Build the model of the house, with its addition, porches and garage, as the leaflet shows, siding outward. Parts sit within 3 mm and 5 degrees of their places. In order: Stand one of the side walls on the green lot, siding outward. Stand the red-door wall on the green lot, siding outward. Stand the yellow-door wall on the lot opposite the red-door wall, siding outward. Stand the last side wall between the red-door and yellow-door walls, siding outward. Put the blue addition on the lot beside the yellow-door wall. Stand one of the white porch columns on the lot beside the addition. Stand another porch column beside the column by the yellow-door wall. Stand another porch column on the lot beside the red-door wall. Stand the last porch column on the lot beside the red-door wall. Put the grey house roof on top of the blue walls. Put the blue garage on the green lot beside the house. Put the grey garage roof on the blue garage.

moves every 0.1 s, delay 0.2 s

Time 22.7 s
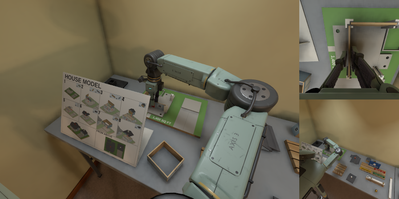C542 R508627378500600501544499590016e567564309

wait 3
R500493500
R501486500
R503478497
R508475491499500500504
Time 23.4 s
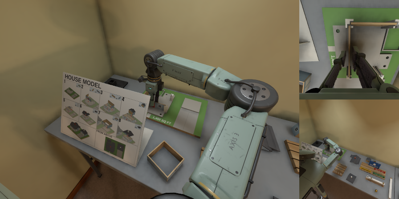C542 R508625378500600501544499590018e567562309

R521477478
R533484466
R542491458
R544496455
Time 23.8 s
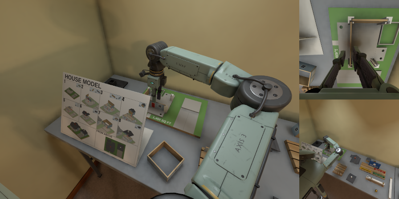C542 R514616372500600500544500590022e574558300

R545500453
R546502452
R545503454
R546503453
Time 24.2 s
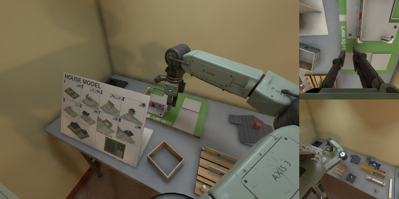C542 R530614355500600501544499590022e585557284

R545502454
R545502454499499500500
R545503454
R544504454
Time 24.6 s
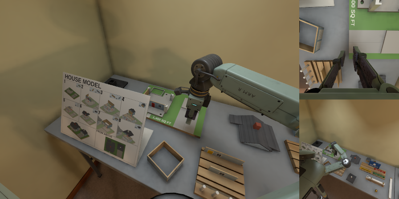C542 R551615334500600501544499590022e596560252

R541506458
R538508462
R530512469
R523515476
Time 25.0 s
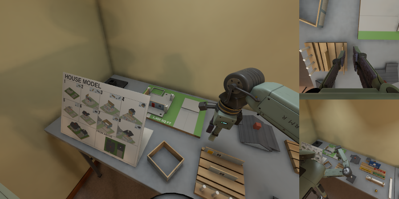C542 R569617315500600501543500590022e597566227

R513515486
R505512495
R501507499
hold
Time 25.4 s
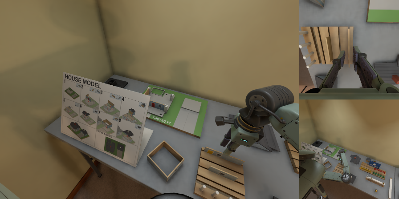C542 R577622307500600500543500590022e596569219

hold
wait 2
R501505500
R501511500
R501517500e502512500
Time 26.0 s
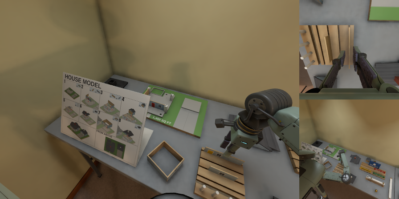C542 R577624307500600500543500590022e596570219

R501519500500500500478
R500517500
R500512500
hold
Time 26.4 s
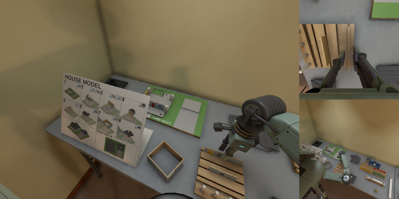C542 R578630307500600500543500590022e596574219

R500501500
hold
hold
hold
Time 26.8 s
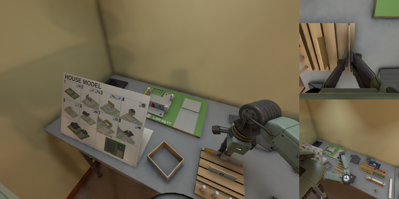C542 R578633307500600500543500590004e596576219

hold
R500494500
R500487501500501500500
R498476503500503500500
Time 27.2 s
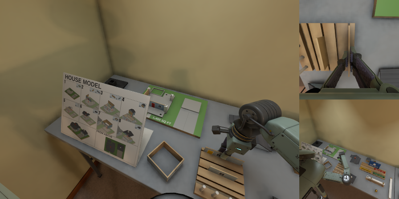C542 R577633307500600500543500590003e596575219

R495468508500508500500
R487465520500520500500
R479468533500532501500
R473478543500540501500
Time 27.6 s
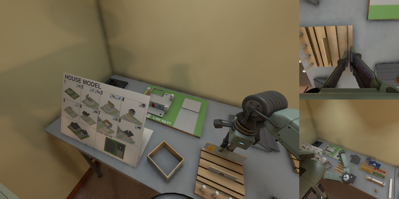C542 R576622309500600500551500586003e596568224

R471487547500544500500
R471493547500545500500
R470495548501547500500e493487554
R470496548501547500500e492496555
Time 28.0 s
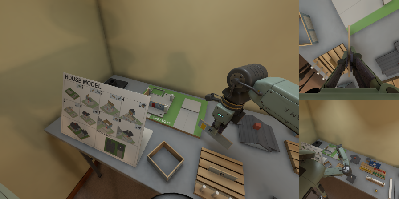C542 R565614327500600499590501544003e595555245

R470497547501547500500e490502555
R470496548501547500500e486502555
R470496547501546500500e481496551
R470496548501547500500e478500552
